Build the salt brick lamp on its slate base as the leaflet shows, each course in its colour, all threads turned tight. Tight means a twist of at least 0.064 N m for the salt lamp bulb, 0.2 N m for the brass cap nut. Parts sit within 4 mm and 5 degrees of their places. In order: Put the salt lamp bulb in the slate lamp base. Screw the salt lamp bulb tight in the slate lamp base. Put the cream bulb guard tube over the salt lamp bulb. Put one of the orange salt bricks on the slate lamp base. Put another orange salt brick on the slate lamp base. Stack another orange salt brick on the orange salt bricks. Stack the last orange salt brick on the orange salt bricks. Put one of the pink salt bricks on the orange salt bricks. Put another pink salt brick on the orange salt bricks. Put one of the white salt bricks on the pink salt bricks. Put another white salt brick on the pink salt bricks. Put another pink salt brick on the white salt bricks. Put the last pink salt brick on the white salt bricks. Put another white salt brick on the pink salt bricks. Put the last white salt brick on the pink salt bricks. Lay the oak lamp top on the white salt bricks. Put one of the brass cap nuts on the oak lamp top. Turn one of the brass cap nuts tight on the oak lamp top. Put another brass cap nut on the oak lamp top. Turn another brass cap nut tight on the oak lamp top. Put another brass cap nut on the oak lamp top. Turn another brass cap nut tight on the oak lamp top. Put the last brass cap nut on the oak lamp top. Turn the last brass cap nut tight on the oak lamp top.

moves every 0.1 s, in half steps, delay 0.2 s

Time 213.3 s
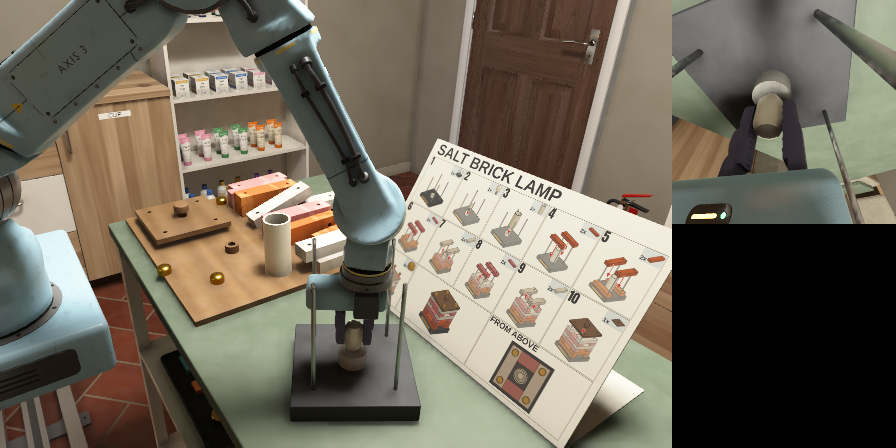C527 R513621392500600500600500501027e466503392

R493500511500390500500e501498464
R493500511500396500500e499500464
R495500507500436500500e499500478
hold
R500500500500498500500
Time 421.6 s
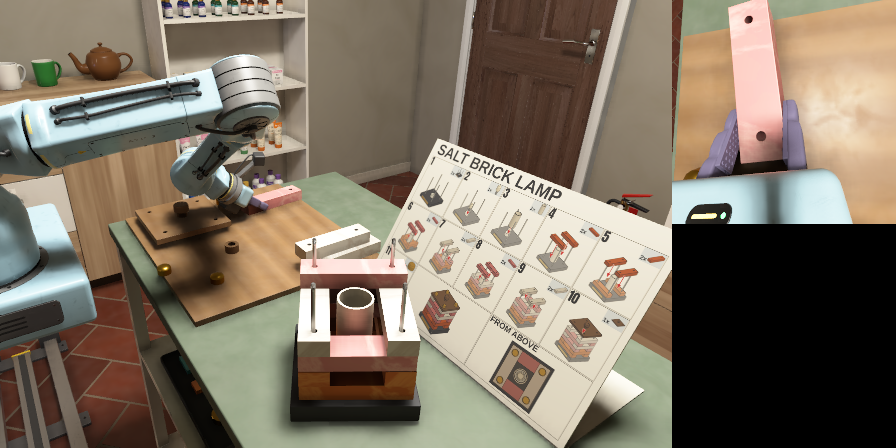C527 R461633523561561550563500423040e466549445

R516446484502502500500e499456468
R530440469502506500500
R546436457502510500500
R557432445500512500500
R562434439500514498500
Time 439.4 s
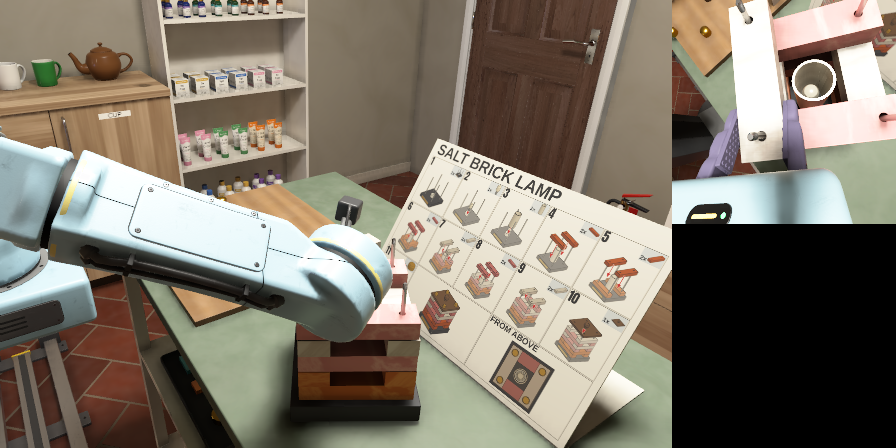C527 R501597383499561579600499502040e426535336

hold
R498502500
R498506500
R500498500
hold
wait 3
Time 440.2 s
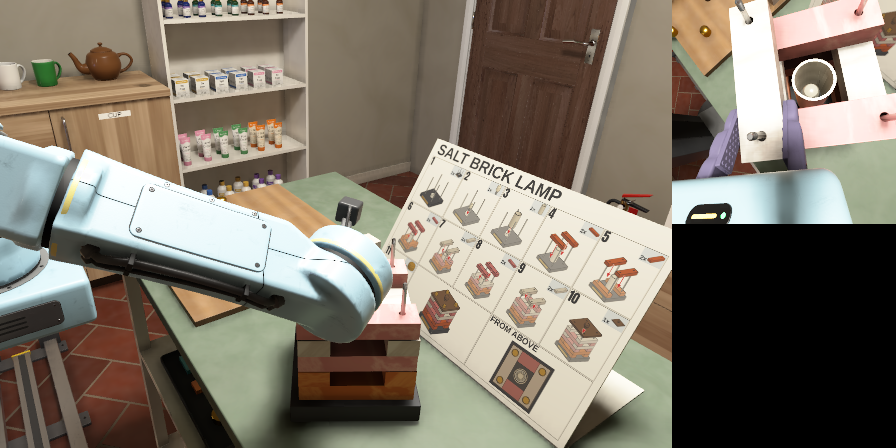C527 R501597383499561579600499502040e426535336

hold
R500500500500500500510
R502500500500500500509
hold
hold
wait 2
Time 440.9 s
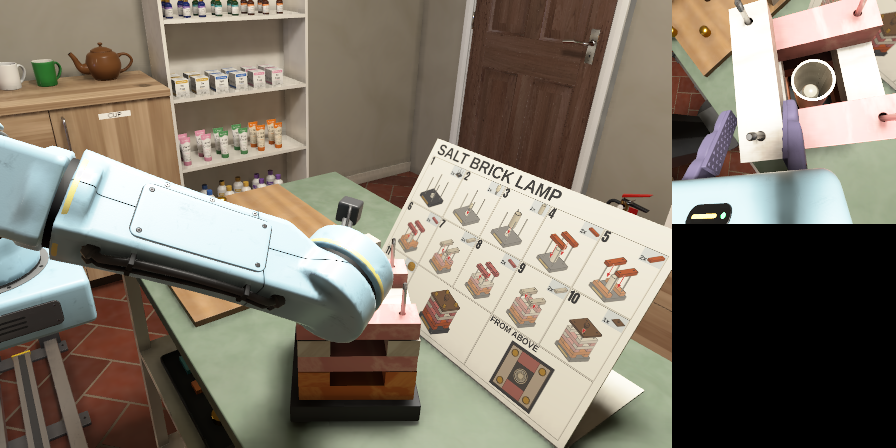C527 R501597383499561579600499503050e426535336

hold
hold
hold
R501484490
R501466480
R501450480500504500500
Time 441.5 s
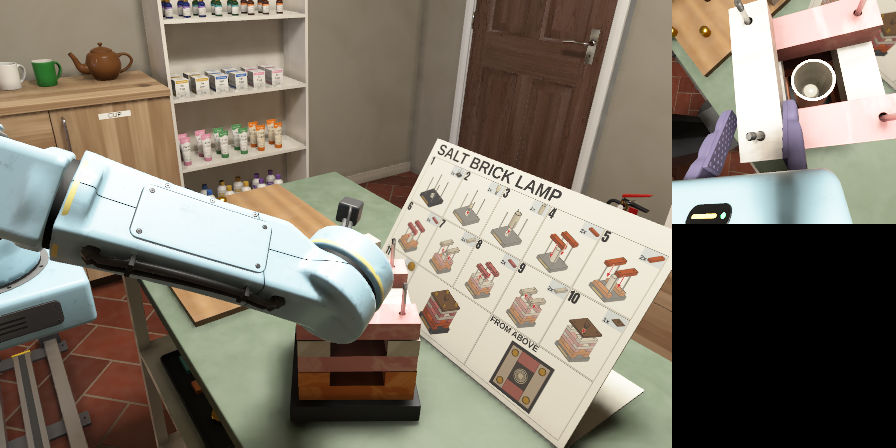C527 R501596383498561579600499503049e426535336

R503440492500508500500
R503440520500512500500e481458507
R501450552498518500500e479452511
R501464579498522500500e482450517
R501476595500526500500
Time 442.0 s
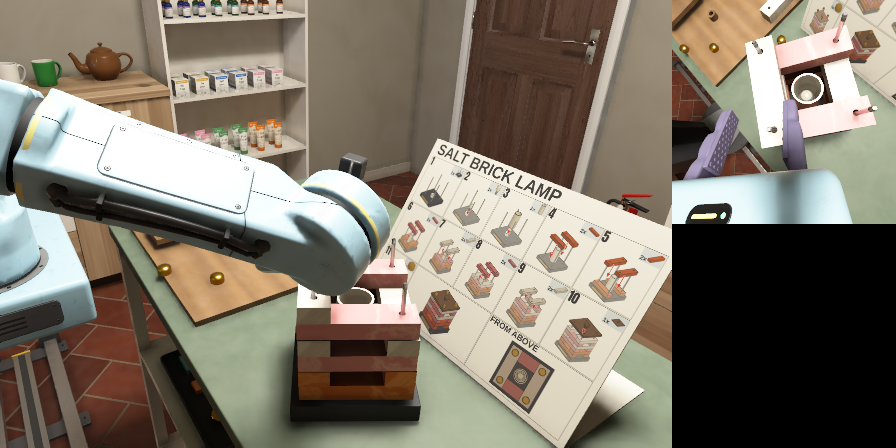C527 R502582383505561579600499495049e422526337

R502488601502528500500
R502500601500528500500
R502512599500526500500
R502524597500526500500
R501536595500526500500
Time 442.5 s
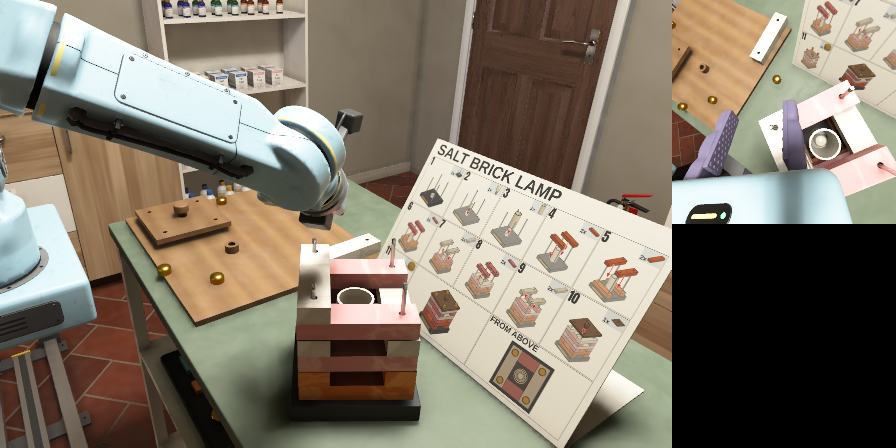C527 R503578410523562575596499471049e420513344

R501546593500526500500
R502552587500526500500
R502560583500528500500
R501568577500528500500
R500574573500526500500
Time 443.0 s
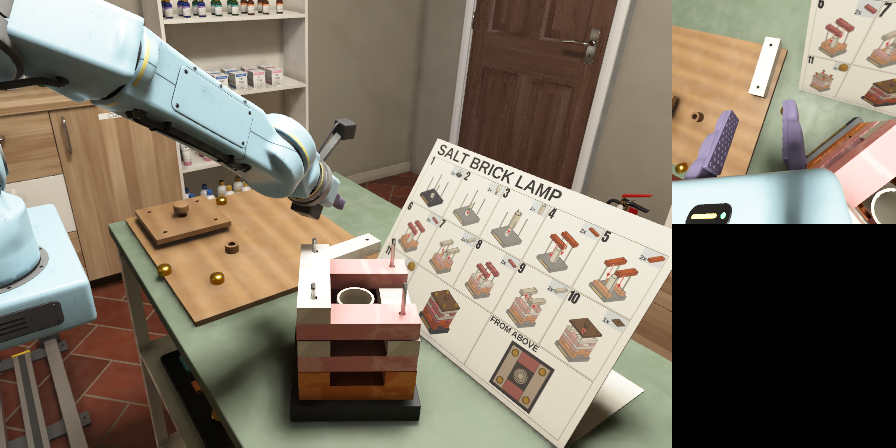C527 R504589435541562567586500448049e430511354

R502578568500526500500e571556544
R501580564500526500500e572564550
R502580558500526500500e568572549
R501576550500524500500
R499562538500518500500
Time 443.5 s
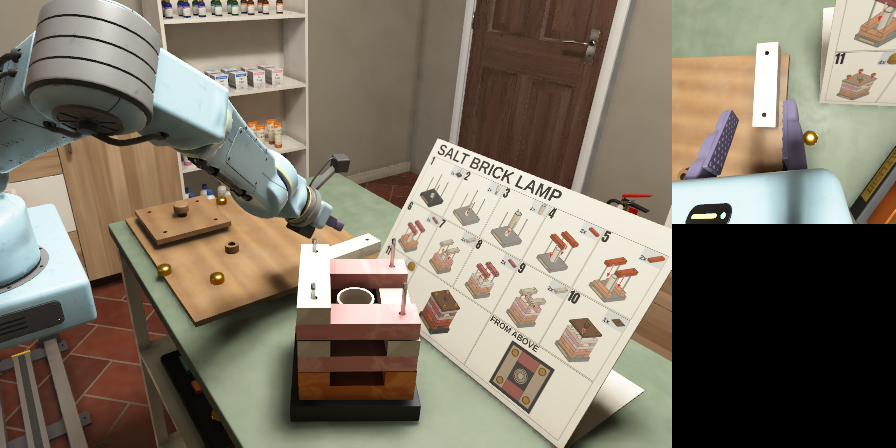C527 R504610454556561555570501428049e449525365

R500546526500514498500
R500524512
R501508504
hold
hold
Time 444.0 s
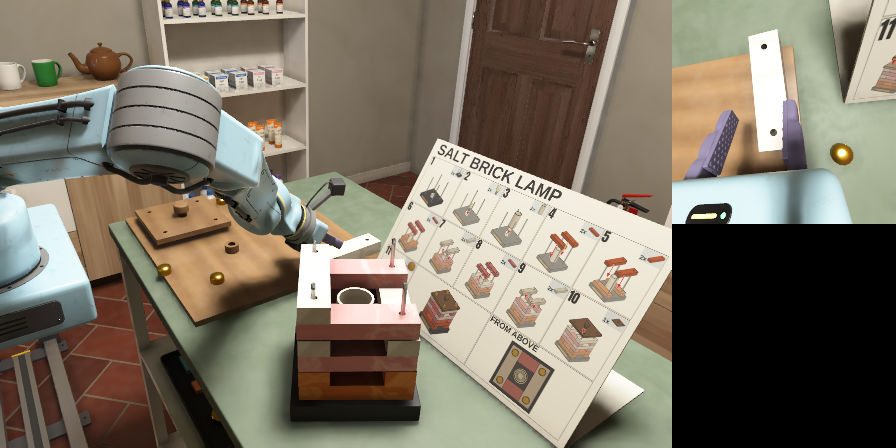C527 R504622462563561548560500420049e459540374

R502514500
R502528500
R504538499500502502500
R504540497
R500532500
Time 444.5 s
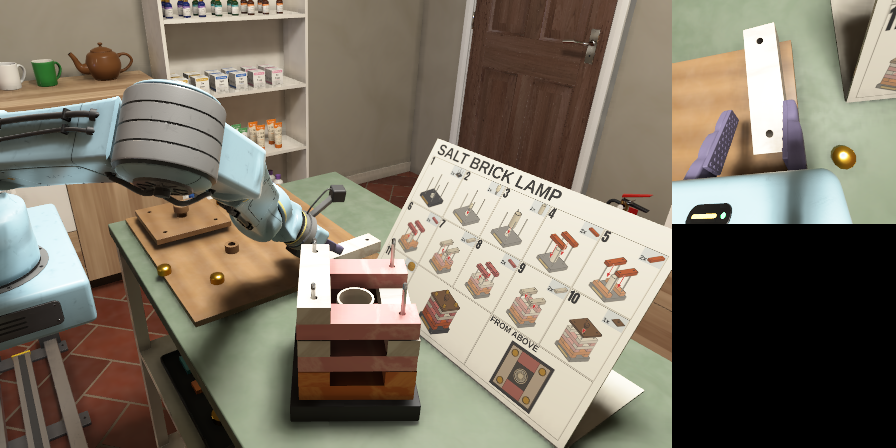C527 R505626461563561547560500420049e460543373

R500522500
hold
hold
hold
R498502502500500500484
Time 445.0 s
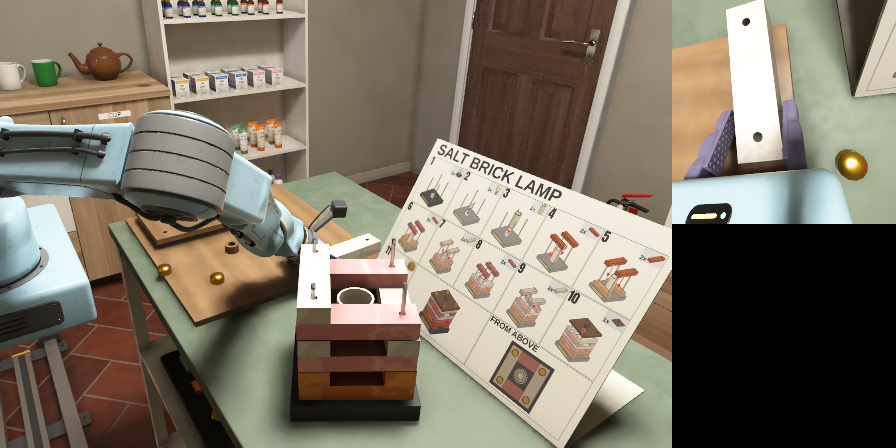C527 R505632461563562547559501419049e461550373

R498504502
R496502503
R498502502
hold
hold
R498492502498500500490
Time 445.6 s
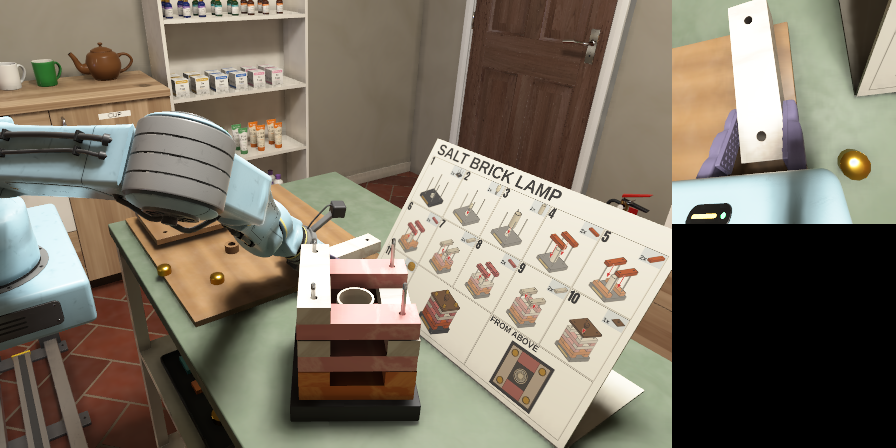C527 R505633462563562547559501419040e462551373

R498478500
R501458496500496498500
R502444486502492498500
R504432473502486500500
R507424461502480500500
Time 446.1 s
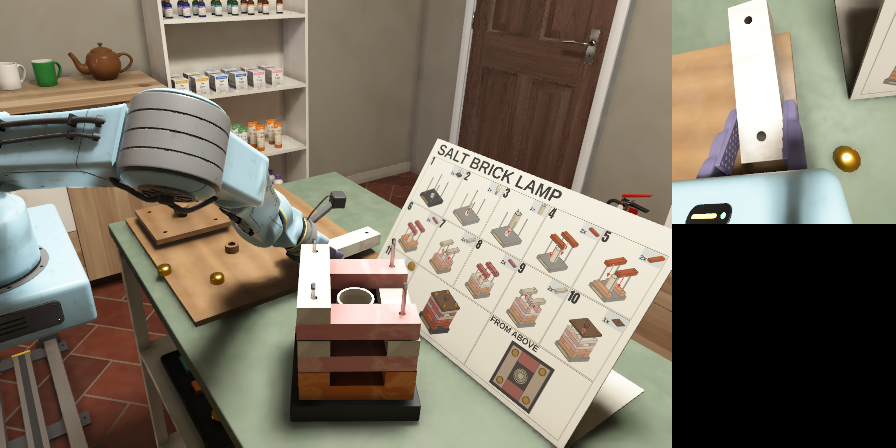C527 R505627461562562548561500421040e461545374

R509420450502476500500
R510420442502472500500
R509422438500470500500
R513424432500470498500
R514428427502470500500
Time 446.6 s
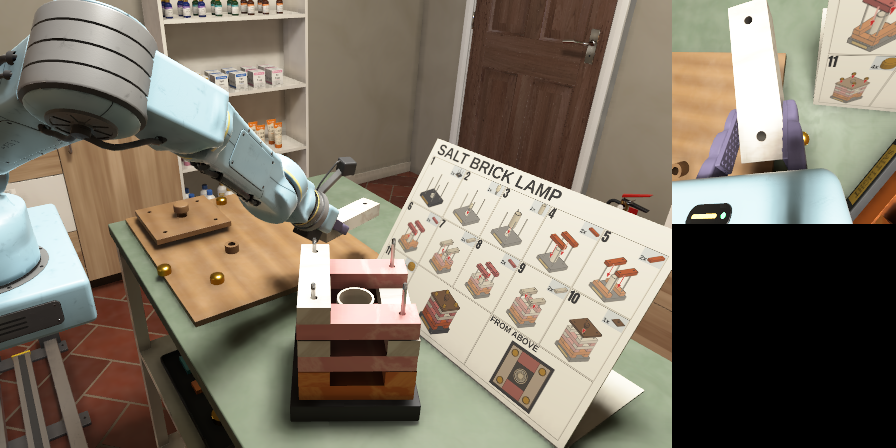C527 R507604447548562562579500438040e445522362

R513434423502472500500
R515440419502472500500
R514446417502470500500e471506464
R518454411502470500500e479516467
R517462407502472500500e490522473
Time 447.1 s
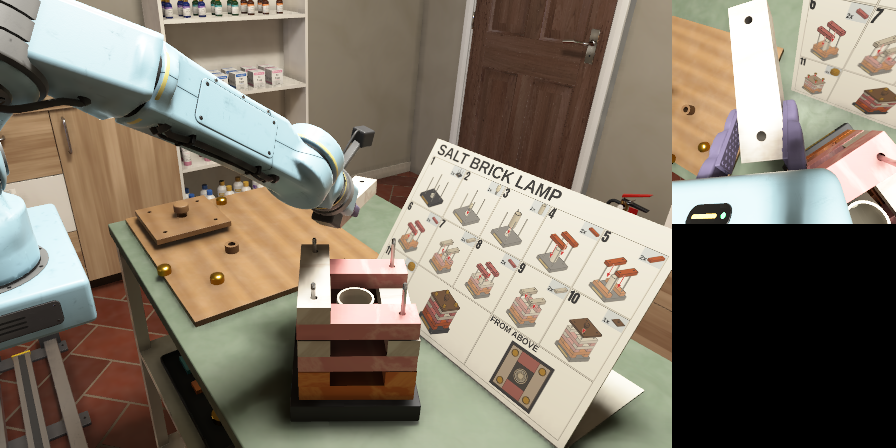C527 R510588428531562572592500461040e434515354

R519470404502472500500e499530478
R519476404502470500500e510536484
R519484406500472500500e519542489
R516490413500474500500
R512496430502480500500
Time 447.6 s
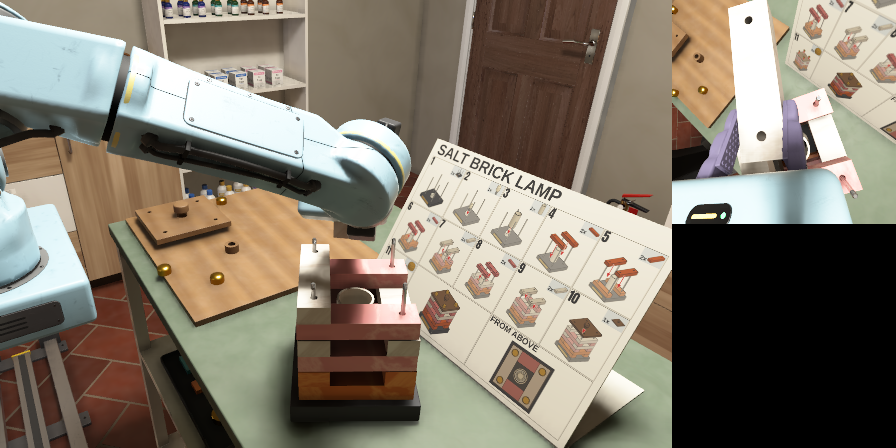C527 R514579402509562578599500489040e431521347

R509498452502488500500
R506500473500494500500
hold
hold
hold
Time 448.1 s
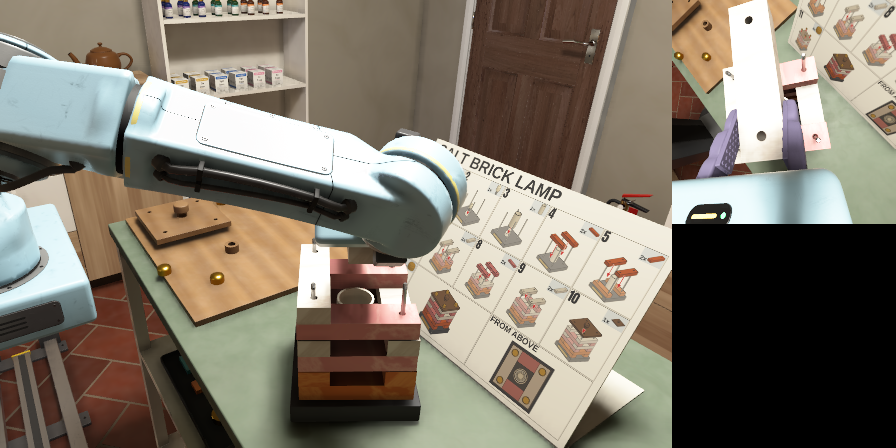C527 R516578388499562578600500502040e436529347

R500498500502500502500
hold
hold
R518504495502500500500
R537512489
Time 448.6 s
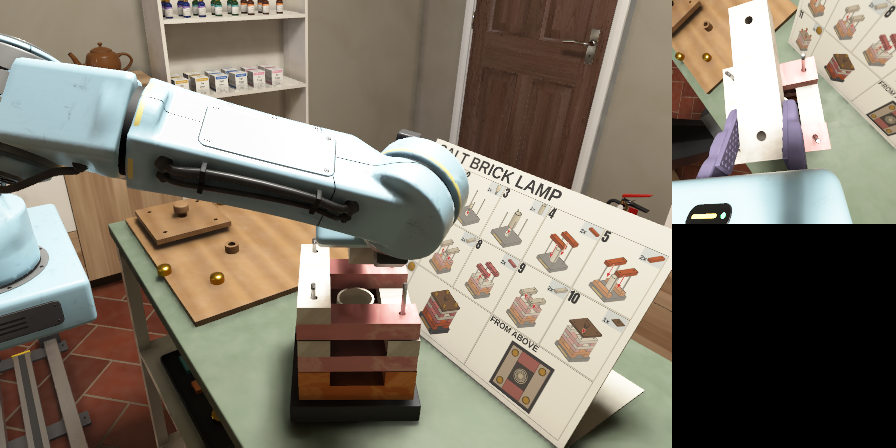C527 R516578388498562579600500502040e437529347

R550520485502500500500
R551522487504500499500
R537518491
R522514495
R508506497
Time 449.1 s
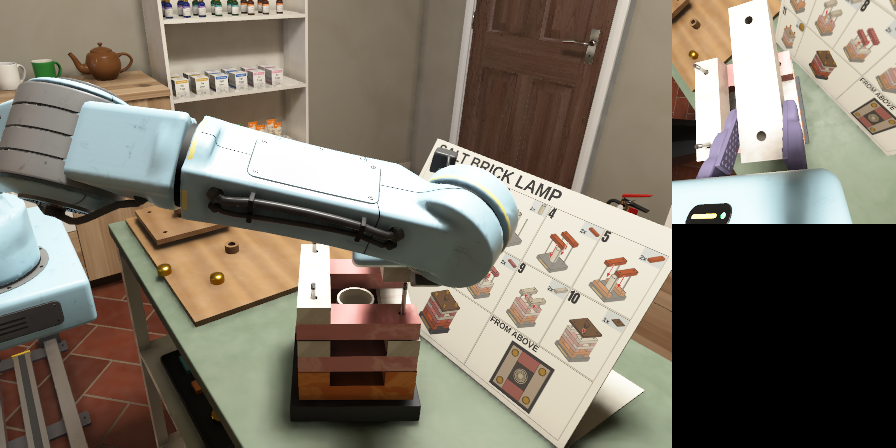C527 R527583385498560580600500502040e446539353

hold
hold
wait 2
R500502500
R500506500
R500508500
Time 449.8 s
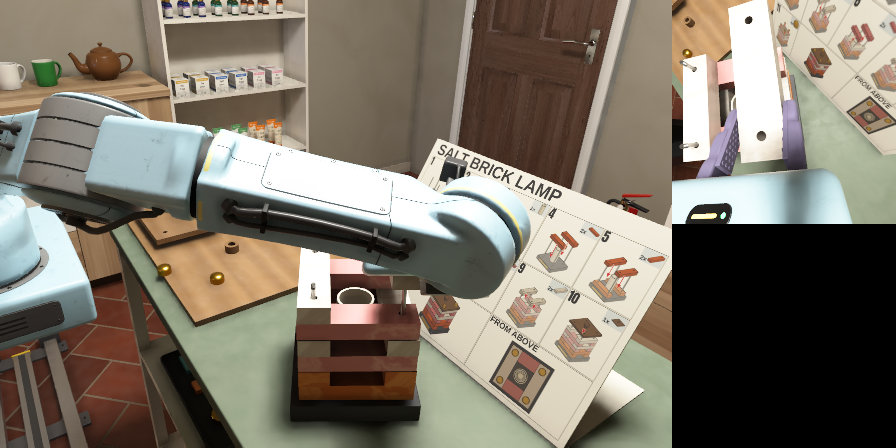C527 R528585384499560580600500502040e449542355

R500508500
R500508500
R500508500
hold
hold
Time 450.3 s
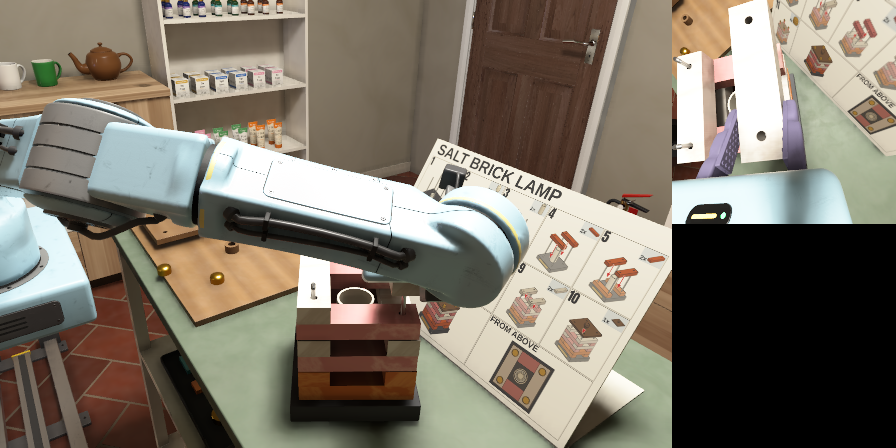C527 R528587384498560580600500502040e449543355

hold
R500508500
R500520500
R500530500500500502500
R500534500
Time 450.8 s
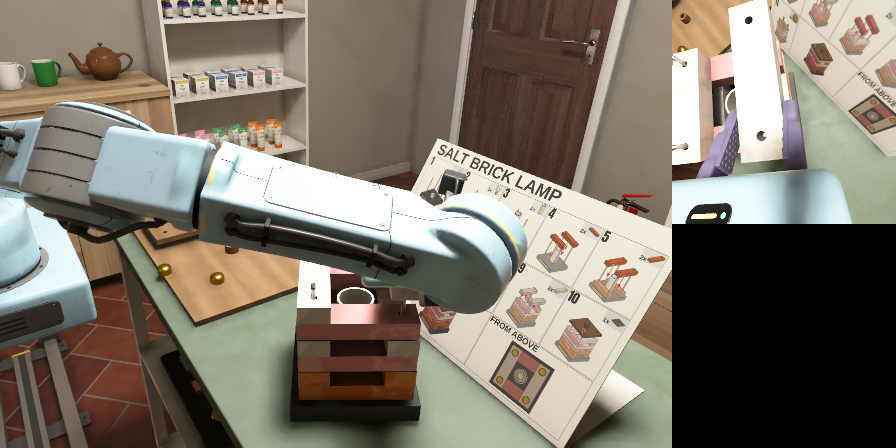C527 R528589384499561580600500502040e449544355

R500528500
R500520500500500500500
R500510500
R500506500
hold
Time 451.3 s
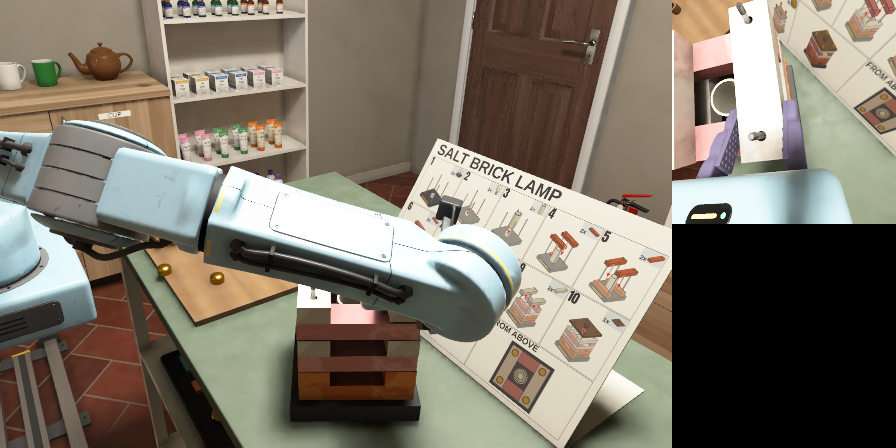C527 R528597384498561579600500502040e450548354

hold
hold
R500502500
R500506500
R500498500
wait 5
R500498500500500500510
R502500500500500500509
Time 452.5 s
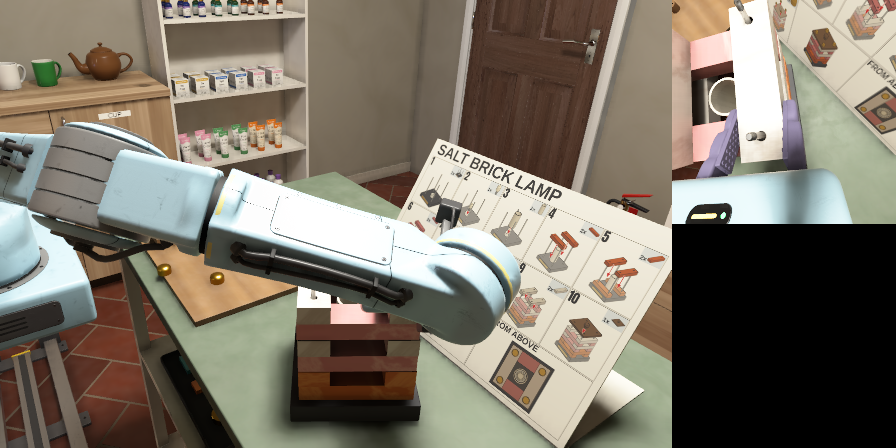C527 R528597384498561579600500502040e450548354

hold
hold
hold
hold
hold
R501488492
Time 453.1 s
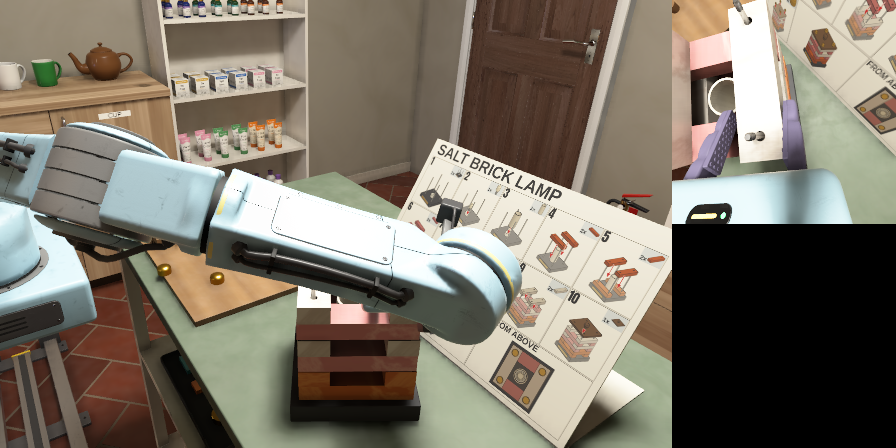C527 R529597384498561579600500502049e450548355

R501474482
R502462473
R502456469
R502458471
R501468480
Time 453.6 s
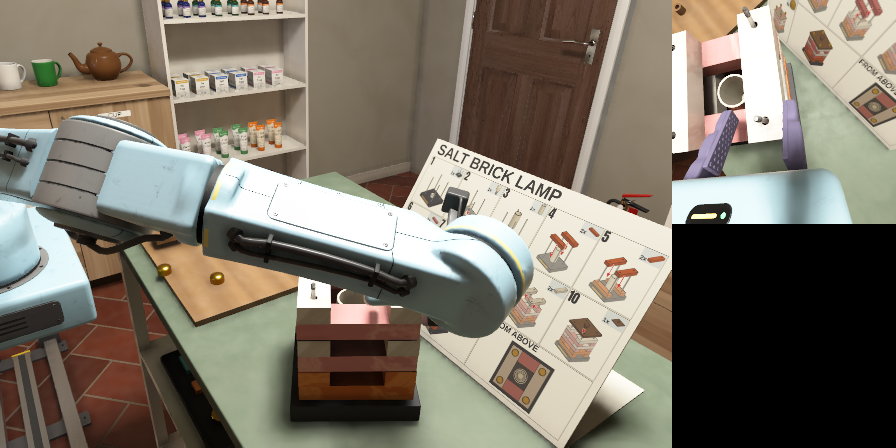C527 R529591380498561579600500502049e450547356

R501484490
hold
R500500500
hold
R498498502500498500493
R490494514
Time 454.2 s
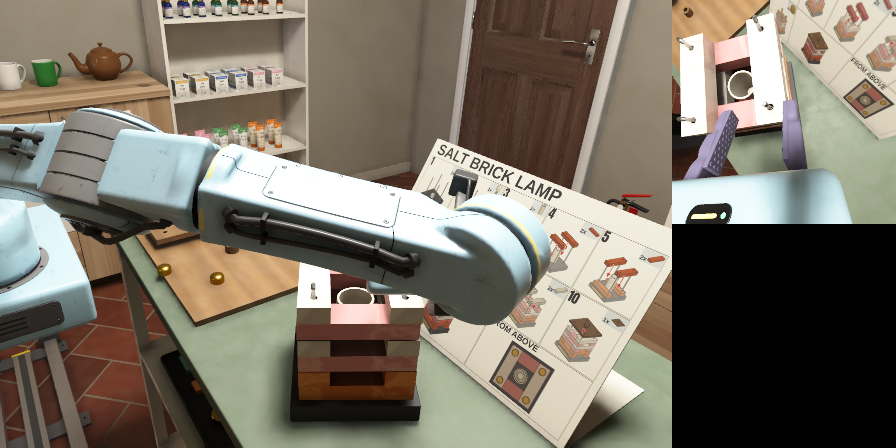C527 R529585376498561579600500502049e451546357

R478490527500496500500
R462488544498494500500
R452490557498492498500e455442470
R441494567498492498500e453446470
R434498576498492500500e457448480
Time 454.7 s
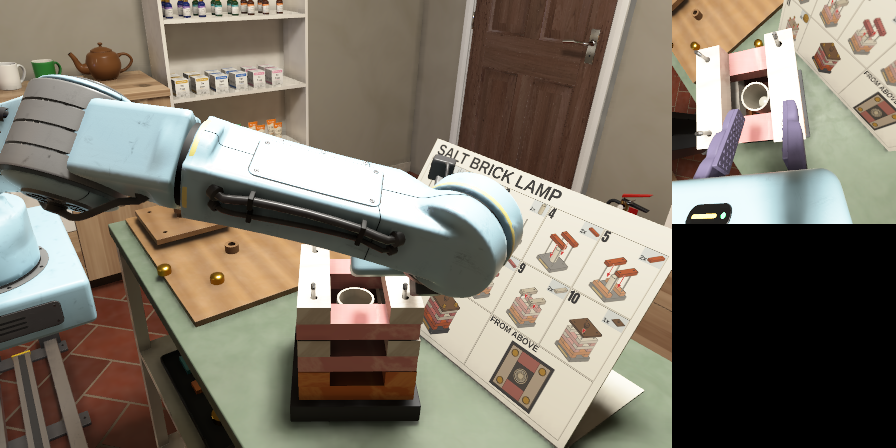C527 R523583384495562578600500506042e447538354

R429504583498490500500e464450489
R427506583498488500500e471456496
R429508581498488500500e476462501
R431510583498490500500e482468505
R431512585498490500500e487470508
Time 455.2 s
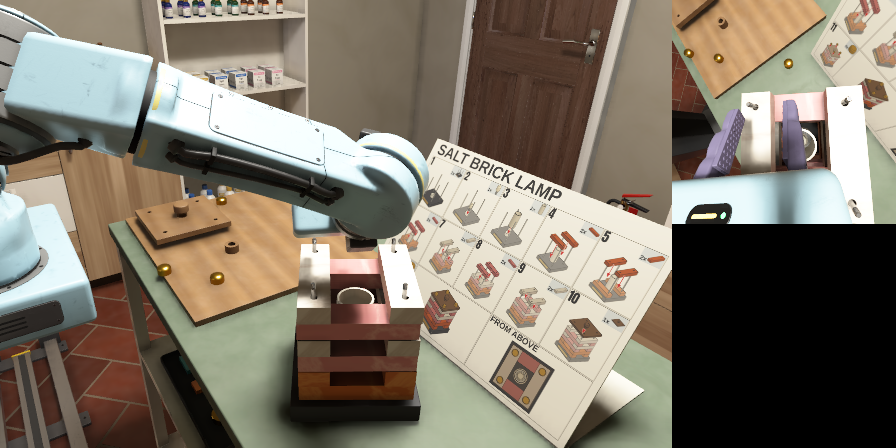C527 R505584405489563577599499515042e436524349

R431512581498490498500e494472513
R431514581498488498500e498476516
R429514583498488500500e503480520
R431516583498490500500e509484523
R431516581498490500500e512484527
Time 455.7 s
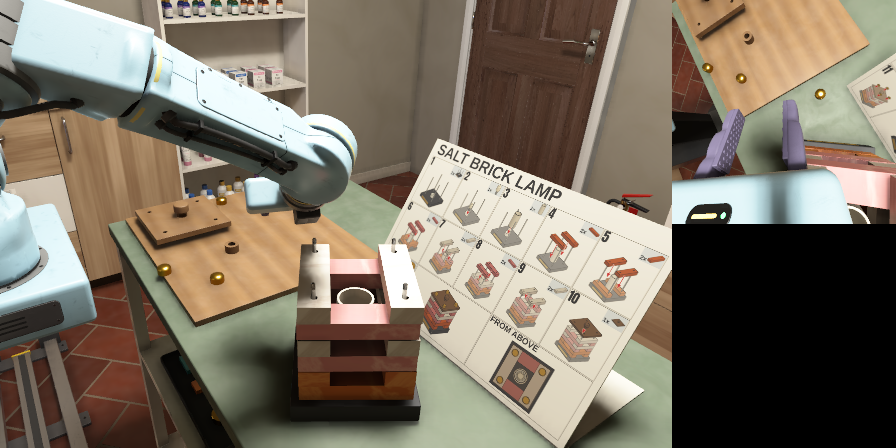C527 R486587428482565574597499525042e433516352

R431516581498490500500e519488532
R431518583498488500500e523490537
R433520580498488498500e528492542
R432522578498490498500e531496546
R433522580498490500500e534498552
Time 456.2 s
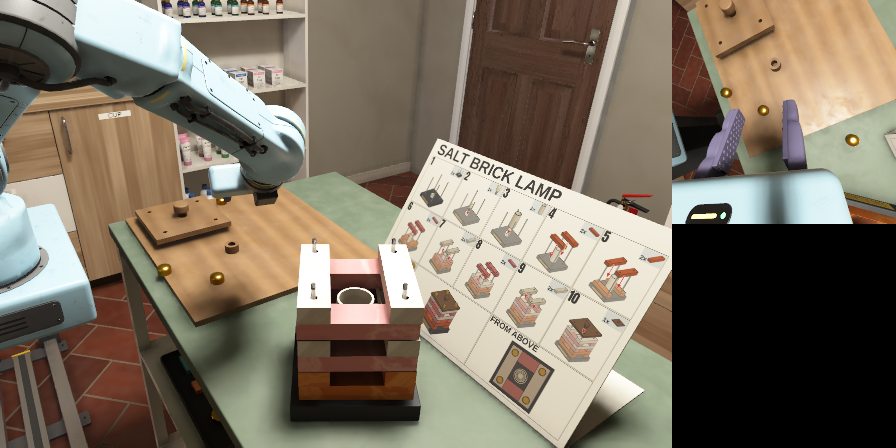C527 R467592452475567570594499534042e437512360

R433524580498490500500e537500561
R434526578498490498500e540502567
R434528578498490498500
R434530578498490500500
R434532578498490500500
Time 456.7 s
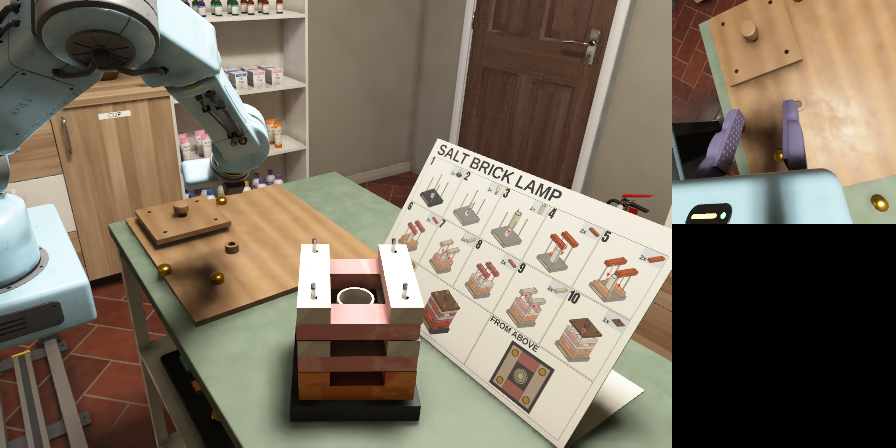C527 R447600476468568566590499544042e449513380

R438534575498490498500
R436538576498490498500
R440542573498490500500
R445540566498490500500
R455534553500492498500
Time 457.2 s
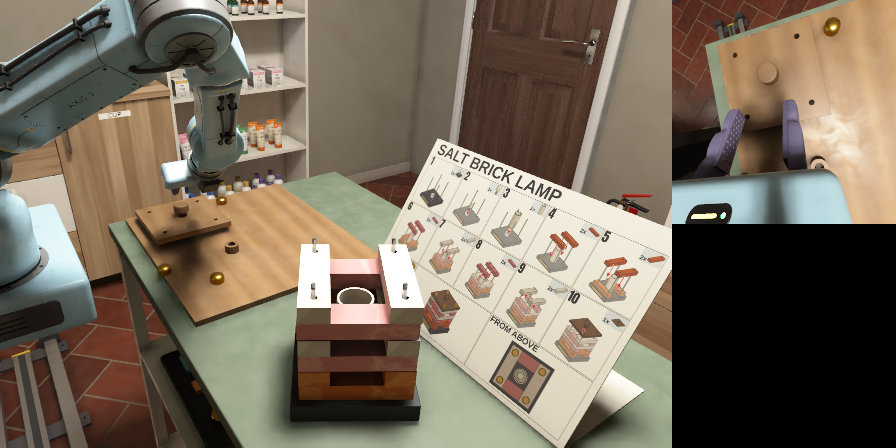C527 R429610498462570561585500553042e459518408

R467528539500494498500
R481516521
R493506509
hold
hold
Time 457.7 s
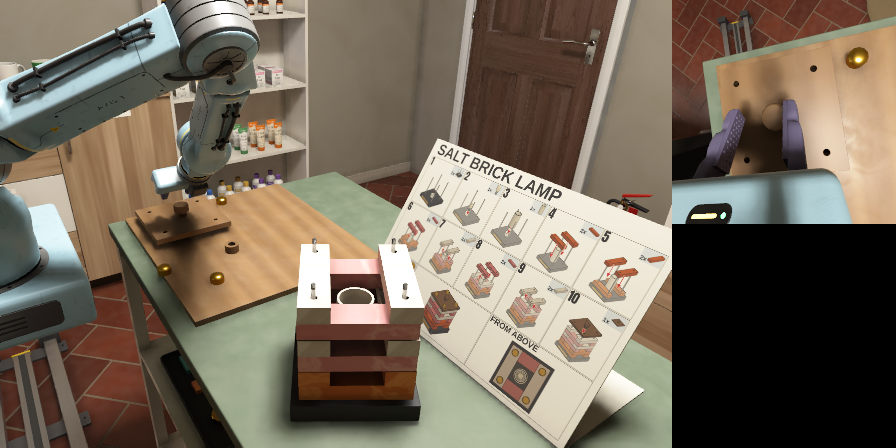C527 R421616507460570559582500557042e462523422

R502512500
R502524500
R500532502
R500532502498502500500
R500528500
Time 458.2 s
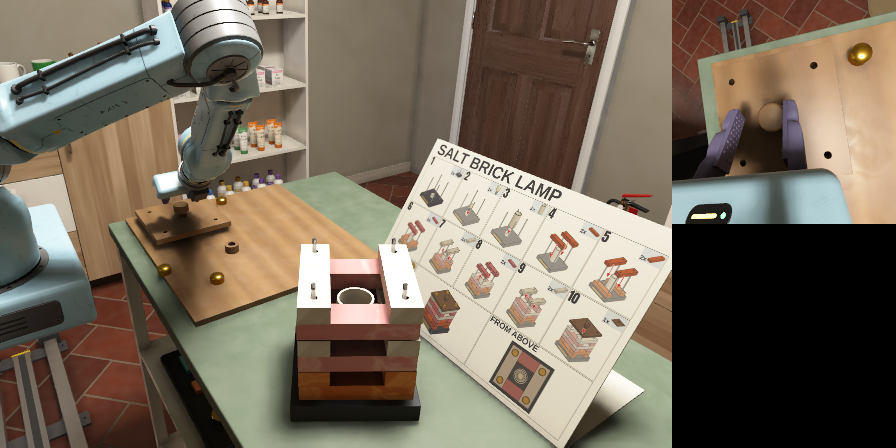C527 R421620507460570559582500557042e463525423

R500518500500500500500
R500508500
hold
hold
R500502498500500500481
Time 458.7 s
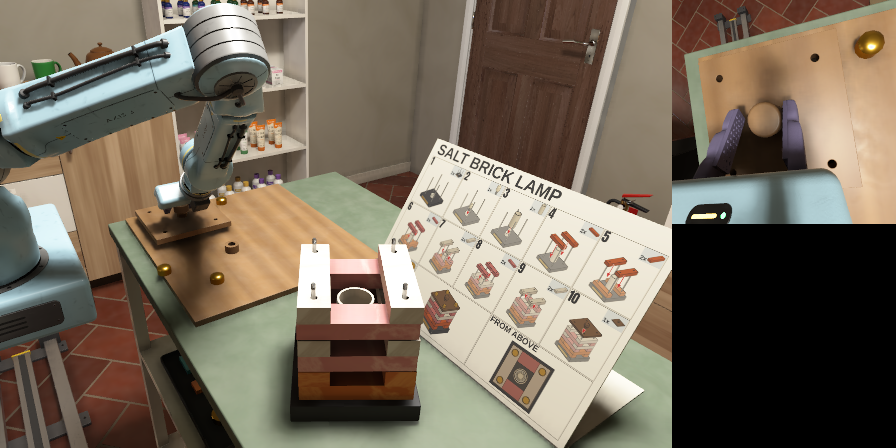C527 R421625507460571559583500556042e465530424

hold
R498502498
R498500498
hold
hold
hold
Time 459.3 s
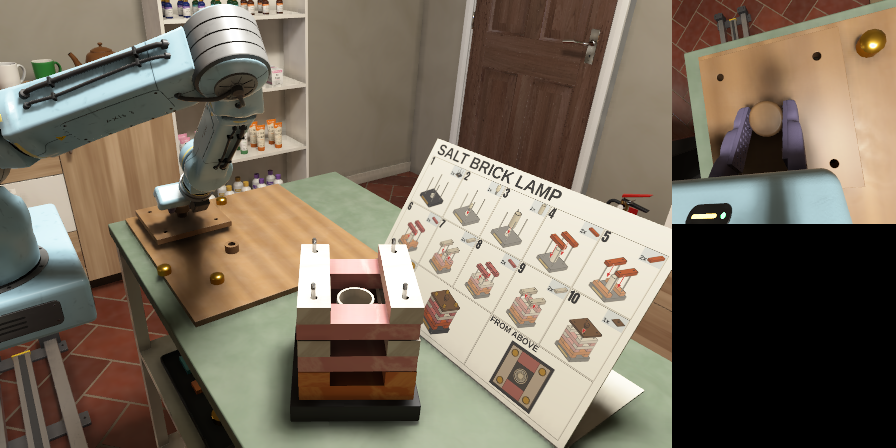C527 R421625507460571559583500556031e465531424

R498490500
R500478498
R503462493500502500500
R512450486500504500500
R522442471500506500500
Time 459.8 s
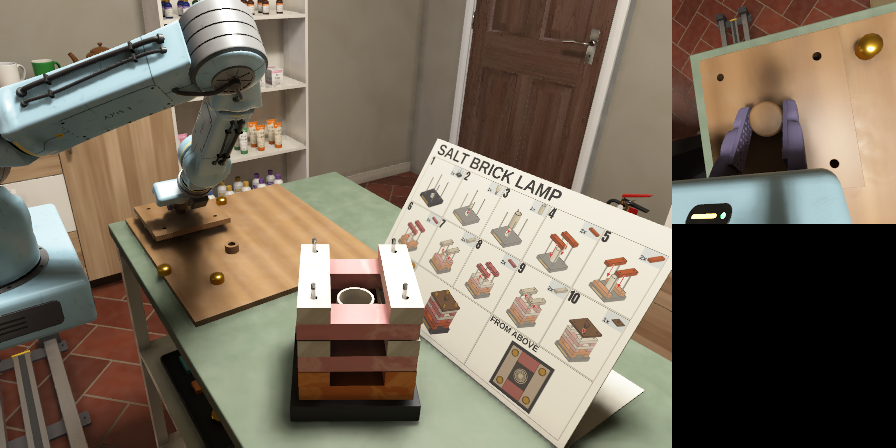C527 R421622507460571558583500556031e464529424

R532440455500508500500
R542440441500510500500
R549440434500510502500
R553442432500510502500e461464396
R555446430500512500500
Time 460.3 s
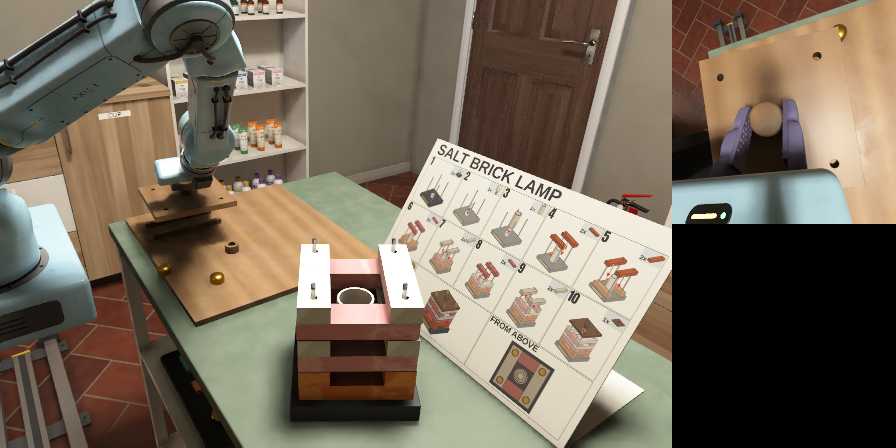C527 R429606495465571561587500550031e457514408

R556450427502512500500
R556452427502512500500
R558456425500512500500
R558458425500512500500
R558462425500512500500
